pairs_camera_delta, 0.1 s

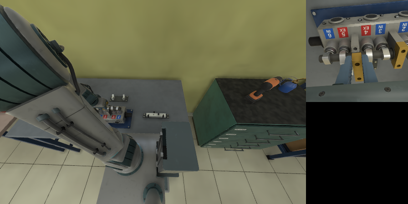R -320 38 657, 1 35 94, -100 -2 2, 17. Base. Head -89 54. Camera 766, 0 -58 -81

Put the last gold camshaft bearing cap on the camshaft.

position x=+3 y=+1 z=+7 rotation rx=+0.0 ry=+0.3 rz=+0.4 grip=-17 | base forward=+0 left=+0 turn_left=+0.0 | head pan=+0.1 tilt=+0.0
